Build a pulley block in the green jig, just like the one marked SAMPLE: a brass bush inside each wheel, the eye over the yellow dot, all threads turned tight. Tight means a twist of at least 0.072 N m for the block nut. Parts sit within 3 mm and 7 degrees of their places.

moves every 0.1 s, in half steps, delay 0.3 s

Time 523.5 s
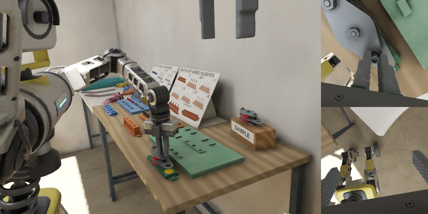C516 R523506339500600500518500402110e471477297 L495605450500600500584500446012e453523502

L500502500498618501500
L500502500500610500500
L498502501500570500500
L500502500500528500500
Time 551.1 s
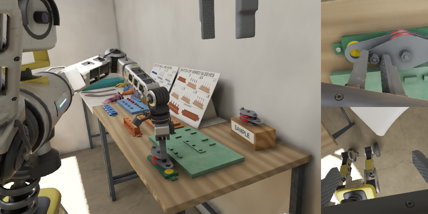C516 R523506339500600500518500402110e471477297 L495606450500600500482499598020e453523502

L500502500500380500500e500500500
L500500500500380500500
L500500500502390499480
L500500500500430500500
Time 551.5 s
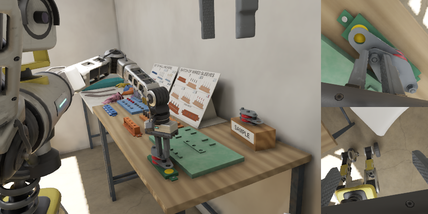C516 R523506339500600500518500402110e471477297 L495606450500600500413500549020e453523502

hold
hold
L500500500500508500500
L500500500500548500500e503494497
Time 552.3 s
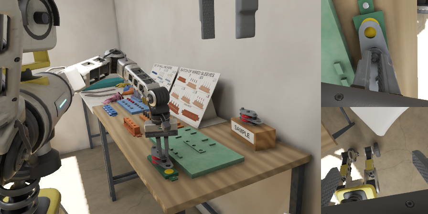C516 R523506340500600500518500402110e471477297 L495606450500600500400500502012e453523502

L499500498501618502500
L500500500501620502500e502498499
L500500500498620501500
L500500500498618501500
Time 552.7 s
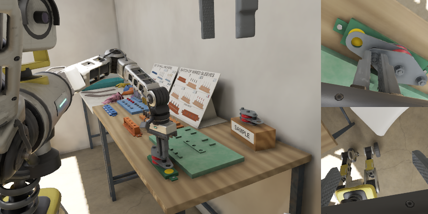C516 R523506340500600500518500402110e471477297 L495606450500600500444500583012e453523502

L499500498498618501500e503496497
L499500498500618500500
L499500498500618500500
L500500500499618503500
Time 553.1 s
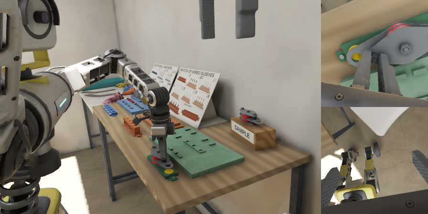C516 R523506340500600500518500402110e471477297 L495606450500600500528500596012e453523502

L500500500499618503500e500498500
L500500500498618501500
L497500499500620500500
L499500498500620500500e500496500
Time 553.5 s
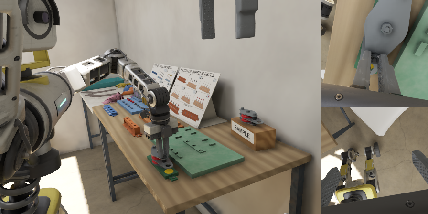C516 R523506340500600500518500402110e471477297 L495606450500600500591500541012e453523502

L500500500501618502500
L500500500501618502500
L500500500499618503500e500496500
L500500500499618503500
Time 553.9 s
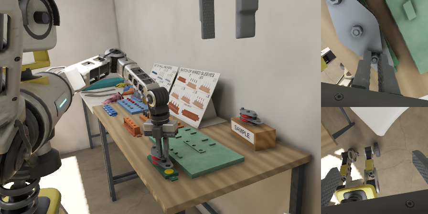C516 R523506340500600500518500402110e471477297 L495606450501600500590499456012e453523502

L500500500500618500500
L500500500500620500500e500498500
L500500500500612500500
L500500500501570502500
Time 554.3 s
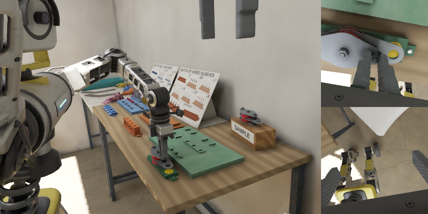C516 R523506340500600500518500402110e471477297 L495606450500600500524500403012e454522502

L500500500500526500500
hold
hold
L500500500500534500500
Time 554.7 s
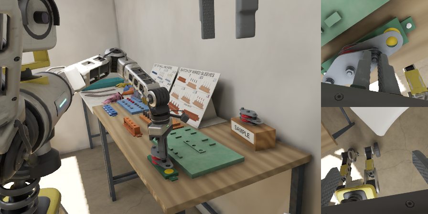C516 R523506340500600500518500402110e471477297 L495606450500600500462500408012e454522502

L500500500500564500500
L500500500500550500500
hold
hold
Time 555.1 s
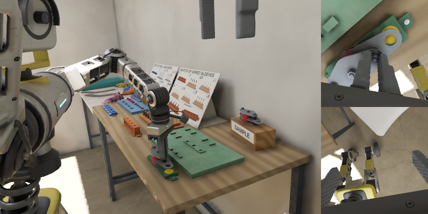C516 R523506339500600500518500402110e471477297 L495606450500600500447500415012e453522502

hold
L500500500500502500510
L500500500500502500508
L500500500500500500500
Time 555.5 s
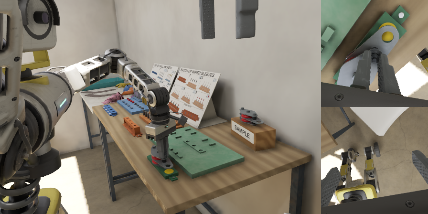C516 R523506339500600500518500402110e471477297 L495606450500600500435500424012e453523502

hold
L500500500500478500500e503494497
L500500500500442500500
L500500500500416500500
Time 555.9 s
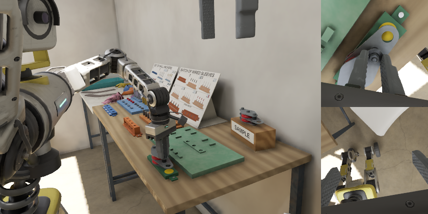C516 R523506339500600500518500402110e471477297 L495606450500600500435500424020e453523502

L498500501500406500500
L500498500500406500500e500496500
L500498500500406500500
L500500500502426499480
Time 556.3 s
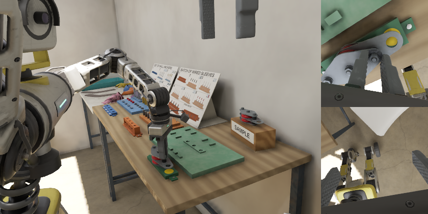C516 R523506339500600500518500402110e471477297 L495606450500600500474500403020e453522502

L500502500500462500500
L500500500
hold
L500500500500516500500
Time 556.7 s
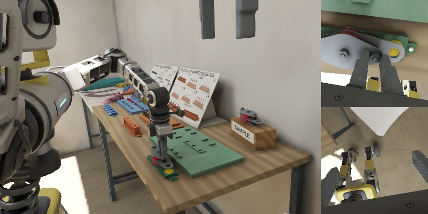C516 R523506339500600500518500402110e471477297 L495606450500600501532500405012e453522502

L500500500500542500500
L500500500500560500500
L500500500500566500500e503494497
L500500500500554500500
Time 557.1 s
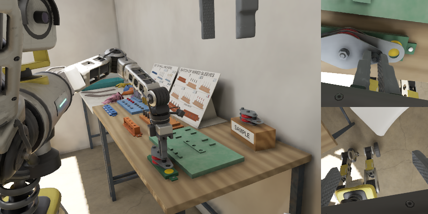C516 R523506339500600500518500402110e471477297 L495606450500600500526500403012e453523502

L500500500500528500500
hold
hold
L500500500500502500510
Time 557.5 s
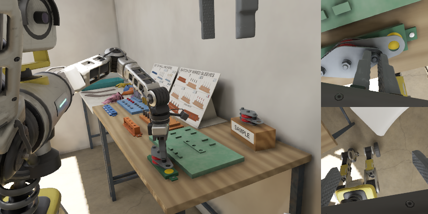C516 R523506339500600500518500402110e471477297 L495606450500600500487500401012e453522502

hold
hold
hold
hold
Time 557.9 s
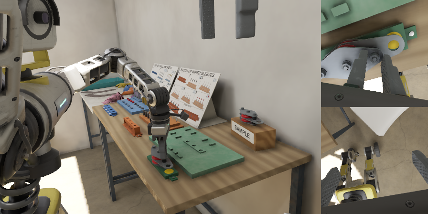C516 R523506339500600500518500402110e471477297 L495606450500600500485500401022e453522502

hold
L500486500
L498472501500500500540
L492450506500500500540
L484434512500500500540
L466432527500500500518
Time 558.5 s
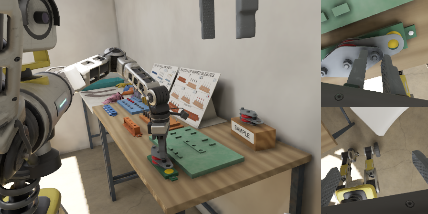C516 R523506340500600500518500402110e471477297 L495604450500600500485500401023e453522502

L451440538
L445448543
L448454539
L464462527
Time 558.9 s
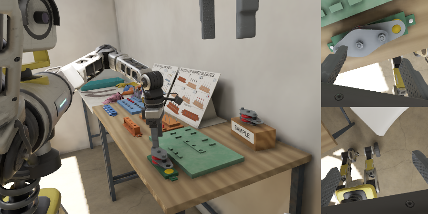C516 R523506339500600500518500402110e471477297 L489591455501600500485500401080e444519505

L484472514
L496484506
hold
L500500500
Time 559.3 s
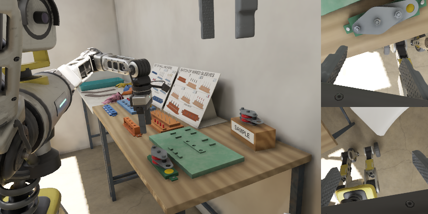C516 R523506340500600500518500402110e471477297 L481583461501600500485500401080e428521511

hold
hold
hold
hold
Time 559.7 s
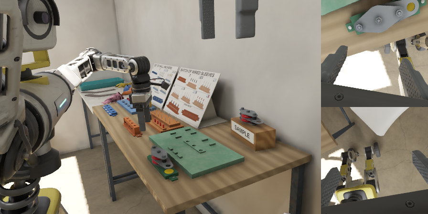C516 R523506340500600500518500402110e471477297 L480581462500600500485500401080e427521511

hold
hold
hold
hold
